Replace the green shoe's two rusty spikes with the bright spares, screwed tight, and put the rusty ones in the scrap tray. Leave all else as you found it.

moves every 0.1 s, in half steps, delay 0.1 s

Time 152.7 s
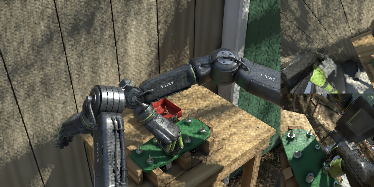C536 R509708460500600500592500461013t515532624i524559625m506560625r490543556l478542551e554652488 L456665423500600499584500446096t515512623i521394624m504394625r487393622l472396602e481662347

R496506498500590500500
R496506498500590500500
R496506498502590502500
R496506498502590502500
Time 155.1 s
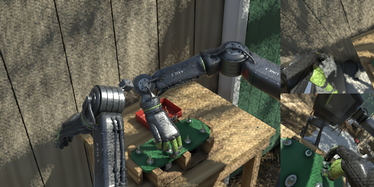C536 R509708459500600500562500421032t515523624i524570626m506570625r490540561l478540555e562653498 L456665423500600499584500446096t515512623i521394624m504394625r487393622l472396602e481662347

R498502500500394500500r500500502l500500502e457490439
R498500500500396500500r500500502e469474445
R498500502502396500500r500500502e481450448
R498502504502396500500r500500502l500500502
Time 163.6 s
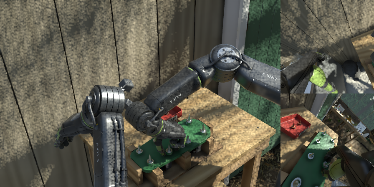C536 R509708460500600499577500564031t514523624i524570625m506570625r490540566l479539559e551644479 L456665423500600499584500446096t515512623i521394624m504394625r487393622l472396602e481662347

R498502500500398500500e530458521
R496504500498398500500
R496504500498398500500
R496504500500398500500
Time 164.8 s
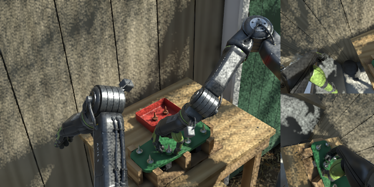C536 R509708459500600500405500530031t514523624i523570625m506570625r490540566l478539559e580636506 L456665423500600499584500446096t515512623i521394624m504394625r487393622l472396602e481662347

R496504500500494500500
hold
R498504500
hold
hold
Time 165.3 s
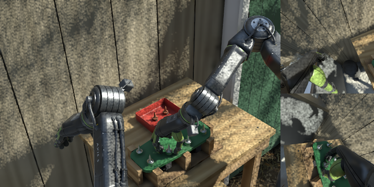C536 R509708459500600500403500525031t514523624i524570625m506570625r490540566l478539559e581637508 L456665423500600499584500446096t515512623i521394624m504394625r487393622l472396602e481662347

hold
R498504500
hold
R498504500
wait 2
Rt501511500i500489500m500489500
hold
R498502500500502498500t500505500i500495500m500499499
R498502500500504500500t501504498i500501499m500500498r500500499l501500499
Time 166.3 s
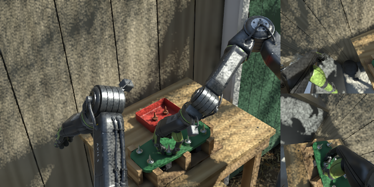C536 R509708459500600500403500525018t515529624i524562625m506562626r490540566l478539559e581637508 L456665423500600499584500446096t515512623i521394624m504394625r487393622l472396602e481662347

R496502500500512500500t501513496i499497498m500496497r500500497l501501498
R496504500500524500500t502522492i498492497m500490496l501500497
R494502500500546500500i498491497r500500497l501500497
R496502500502570498500t503522492i499489497m499490497r500500497l500500498
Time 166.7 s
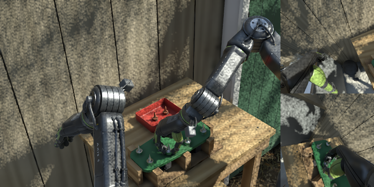C536 R509708460500600500406500535014t514532623i523562624m506561624r490540564l479539558e580637506 L456665423500600499584500446096t515512623i521394624m504394625r487393622l472396602e481662347

R496504500502586498500r500500497l500500498
R496504502502592500500r500500497l500500498
R496504502502592500500t504522492r500500497l500501498
R496504502502592498500
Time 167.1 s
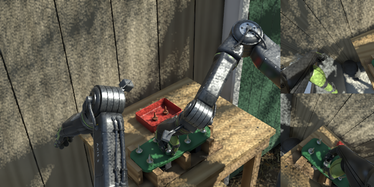C536 R509709460500600499442501582013t514532623i524560625m505559624r490540560l479539555e568635496 L456665423500600499584500446096t515512623i521394624m504394625r487393622l472396602e481662347

R498504500502592498500r500501498l500501498
R498504500502592500500
R498504500502590500500
R498504502500590498500r499501499l500501499
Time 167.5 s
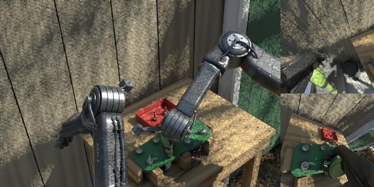C536 R509709460500600500508500600013t514532623i524560625m505559624r491541558l479540552e557638485 L456665423500600499584500446096t515512623i521394624m504394625r487393622l472396602e481662347

R498504500500590498500
R498504500502590498500
R498504500502590500500i497490496r500501499
R498504500500590500500
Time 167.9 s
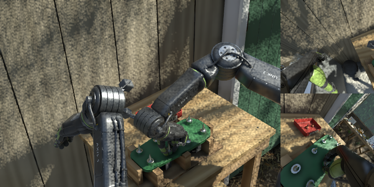C536 R509709460500600500563500578012t514532623i524561625m505559624r490541557l478541552e551644480 L456665423500600499584500446096t515512623i521394624m504394625r487393622l472396602e481662347

R498506498500590500500
R498506498500590500500
R498504498500590500500
R498504498502590500500
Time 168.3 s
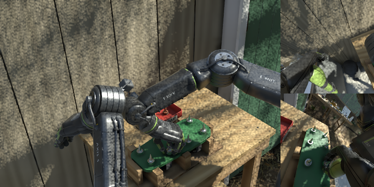C536 R510709460500600500599500511013t515532623i523561625m505559624r490542556l478541551e550650481 L456665423500600499584500446096t515512623i521394624m504394625r487393622l472396602e481662347

R498504496502588500500
R498504496500590500500
R498504496500590500500
R498504496500590500500
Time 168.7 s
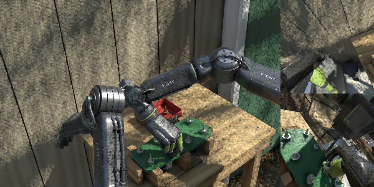C536 R510709460500600500584500445013t516532624i523561625m505558624r490542556l478541551e555652489 L456665423500600499584500446096t515512623i521394624m504394625r487393622l472396602e481662347

R498504496500590500500
R498504496500588500500
R498504496500590500500
R498504496500590500500
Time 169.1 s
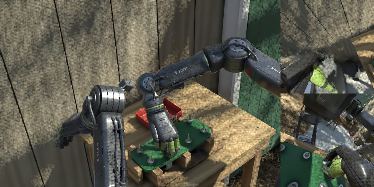C536 R509709460501600500538500408013t515532624i523561625m505558624r490542556l478541551e567650502 L456665423500600499584500446096t515512623i521394624m504394625r487393622l472396602e481662347

R496504494500580500500
R496504494500562502500
R498504494502540502500
hold
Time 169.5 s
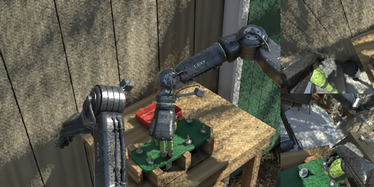C536 R509709460501600500472500404013t515532624i523561625m505559624r490542556l478541551e579645509 L456665423500600499584500446096t515512623i521394624m504394625r487393622l472396602e481662347

R498504496500502500500
hold
hold
R498502498500500500500
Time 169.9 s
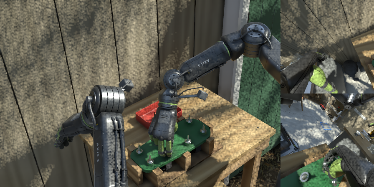C536 R509709460501600499464500407013t515532624i523561625m505559624r490542556l478541551e581643510 L456665423500600499584500446096t515512623i521394624m504394625r487393622l472396602e481662347

hold
hold
hold
R498502500500500500500
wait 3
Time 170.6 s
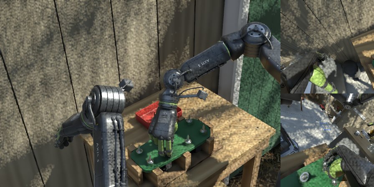C536 R509709460501600499463499407013t515532623i523561625m505559624r490542556l478541551e581644510 L456665423500600499584500446096t515512623i521394624m504394625r487393622l472396602e481662347

R498502496502494500500t501515495i499492497m500494497r500501500
R498502494502486502500t500505499i500498499m500498499r500501500
R500502494500472502500t500499500i500501500m500501500r500499500
R500502496500456500500t500497499i500504500m500504500r500499500
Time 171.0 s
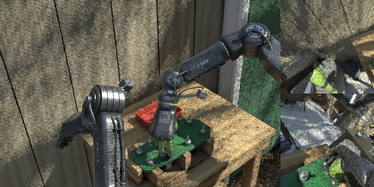C536 R509709460500600500470500404014t515531624i524561625m505559624r490543556l478541551e580644510 L456665423500600499584500446096t515512623i521394624m504394625r487393622l472396602e481662347

R498502496500430500500t500496499i500506500m500507500
R498502498500408500500t500494500i500506501m501509501r500499502l500499504
R498500500500398500500t500494501i500505501r500499506l500499503
R496500500500396500500t500497501r500499505l501497504
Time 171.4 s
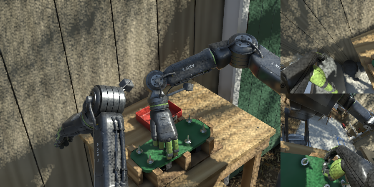C536 R510708459500600500526500404027t515525623i524568625m505568625r490541558l478541553e570650505 L456665423500600499584500446096t515512623i521394624m504394625r487393622l472396602e481662347

R496502500500394500500l501498503
R498502500500394498500r500500502l501499503
R498502502500396498500r500500502
R496502502500396500500r500500502l500500502e467476443
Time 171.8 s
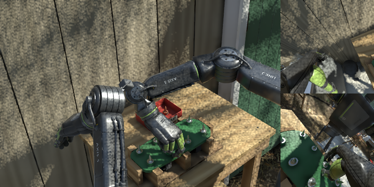C536 R510708459500600499582500443031t515523624i524569625m506570625r490540562l479539557e556653491 L456665423500600499584500446096t515512623i521394624m504394625r487393622l472396602e481662347

R496502502500396500500r500500502e479454448
R498500502502396500500r500500502l500500502
R496502502500396500500r500500502
R496504502500396500500e508460490
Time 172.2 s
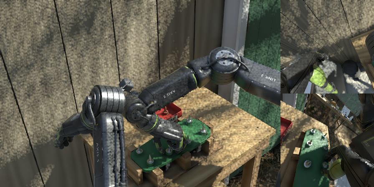C536 R510708460500600500596500528031t515523624i524569625m506570625r490540565l479539559e551647480 L456665423500600499584500446096t515512623i521394624m504394625r487393622l472396602e481662347

R496502500500396500500e516444492
R496502500500396500500e524438499
R496504500498398500500
R496504500498398498500
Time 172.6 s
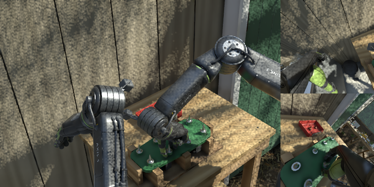C536 R509708460500600500555500583031t515523624i524569625m506570625r490540566l479539560e553637478 L456665423500600499584500446096t515512623i521394624m504394625r487393622l472396602e481662347

R496504500500396500500
R496504500500396500500
R496502498498398500500
R496504498498398500500
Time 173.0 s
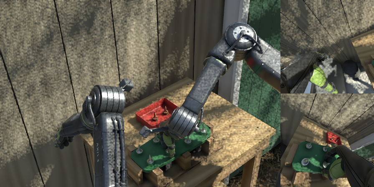C536 R509708460500600500470500595031t515523624i524569625m506570625r490540566l479539560e561632486 L456665423500600499584500446096t515512623i521394624m504394625r487393622l472396602e481662347

R496504498498398500500
R496504498498400500500
R498504500500418500500
R498504500500440500500
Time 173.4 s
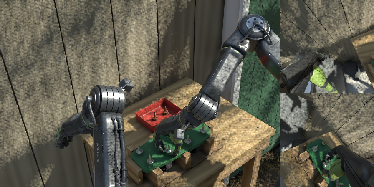C536 R509708460501600500412501548031t515523624i524569625m506570625r490540566l479539560e575633501 L456665423500600499584500446096t515512623i521394624m504394625r487393622l472396602e481662347

R496504500498462500500
R496504500498482500500
R496504500500494500500
hold
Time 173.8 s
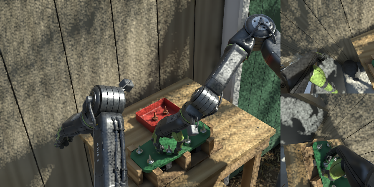C536 R509708460500600500403500526031t515523624i524569625m506570625r490540566l479539560e581636507 L456665423500600499584500446096t515512623i521394624m504394625r487393622l472396602e481662347

hold
Rt500506500i500494500m501494500
R498504498t500503500i500498500m500499500
R498504496500502500500t501510498i499495499m500496499r500500498l500501498
R498502498500504500500t500504500i500494500m500495500r499500500l500501500
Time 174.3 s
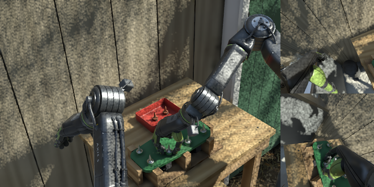C536 R509708459500600500403500526024t515527624i524566625m506567625r490540566l479539560e581636507 L456665423500600499584500446096t515512623i521394624m504394625r487393622l472396602e481662347

R496502500500506500500i500495500m500496500
R496502500500518500500t500497500i501496500m500496500r500500501l500500501
R496504500500534498500t500502500i500499500m500499500
R496504500500558498500t501512497i499495498m500495498r500500498l501500498
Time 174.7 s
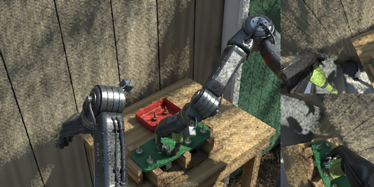C536 R509708459500600500407500536018t515528624i524561625m506562625r490540566l478540560e580635506 L456665423500600499584500446096t515512623i521394624m504394625r487393622l472396602e481662347

R496504500502580498500t502519495i498492497m500493497r500500497
R496504500502588500500t502515496i499493498m500494498l501500497
R496504500502592500500t503516495i499492497m500494497r500500497
R498504502502592498500t504518494i499491497m499492497r500500497l501500498
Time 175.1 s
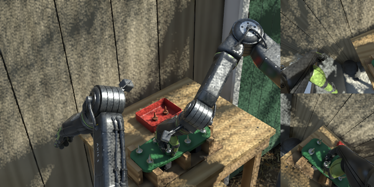C536 R509709459500600499442501582014t513531624i524560625m506561625r490540563l479540557e569634496 L456665423500600499584500446096t515512623i521394624m504394625r487393622l472396602e481662347

R498504502502590498500t505520493i498490497m499491496l500500498
R498504500502590498500t505523491i498489496m499490495r500500497l500500498
R498504500502590500500m500491496l500500498
R498506500502590500500t505524491i497487495m500489495r500501497l500501498
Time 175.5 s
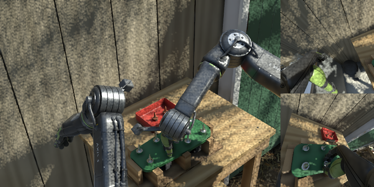C536 R509709460500600500508500600013t514532624i525559625m506560624r490540560l479540554e558636485 L456665423500600499584500446096t515512623i521394624m504394625r487393622l472396602e481662347

R498506500500590498500l500501498
R498504500500588498500
R498504500500590500500r500501498l500501498
R498506500502590500500
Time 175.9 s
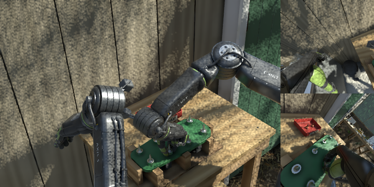C536 R509709460501600500569500572013t513532624i524559625m506561624r490541558l478541552e552642479 L456665423500600499584500446096t515512623i521394624m504394625r487393622l472396602e481662347

R498504500502590500500
R498504498500590500500t506524491r499502499
R498504498500588500500
R498504498502588500500
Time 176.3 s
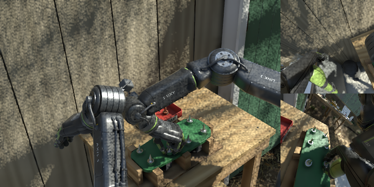C536 R510709460500600500599500511013t514532624i524560625m506560624r490543556l478541551e550648480 L456665423500600499584500446096t515512623i521394624m504394625r487393622l472396602e481662347

R498504498502590500500
R498504498500590500500
R498504498500590500500
R498504496500590498500
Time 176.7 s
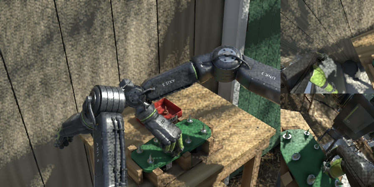C536 R510709460500600500584500446013t514532624i524559625m506560624r490543556l478542551e554651488 L456665423500600499584500446096t515512623i521394624m504394625r487393622l472396602e481662347

R498504496500590498500
R498504496500590500500
R498504496500590500500
R496504496500590500500
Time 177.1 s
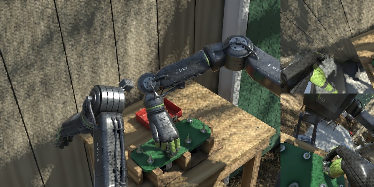C536 R510709460500600500530500405013t514531624i524559625m506560624r490543556l478542551e565649500 L456665423500600499584500446096t515512623i521394624m504394625r487393622l472396602e481662347

R496504496500586500500
R498504498500572500500
R498504498500552500500
R498504498500526500500
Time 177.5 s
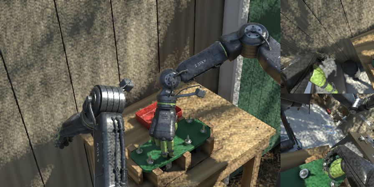C536 R509709460500600500472500404013t514531624i524559625m506560624r490543556l478542551e578643508 L456665423500600499584500446096t515512623i521394624m504394625r487393622l472396602e481662347

hold
R498504498502500500500
hold
Rt507525491m499490496
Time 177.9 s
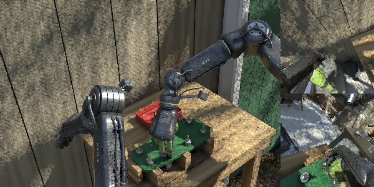C536 R509709460500600500464500407013t514532624i524559625m506560624r490543556l478542551e581641509 L456665423500600499584500446096t515512623i521394624m504394625r487393622l472396602e481662347

Rt505519494i498491497m499492497
R498504498500494500500t502507498i499497499m500497499
R498502498500488500500t500499500i500501500m501501500
R498502498500474500500t500497500i500503500m501503500
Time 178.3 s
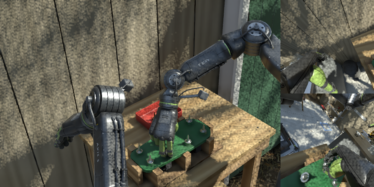C536 R509709460500600499465499406014t514531624i524559625m506560625r490543556l478542551e581642509 L456665423500600499584500446096t515512623i521394624m504394625r487393622l472396602e481662347

R498502498502456500500t500496500i500505500m500505500
R498502500502428500500t500494500i500509500m500509500r500498504l500499504
R498502500500404500500t501494500l500499503
R496502500498394500500t501497500m500504500r500498507l501498506
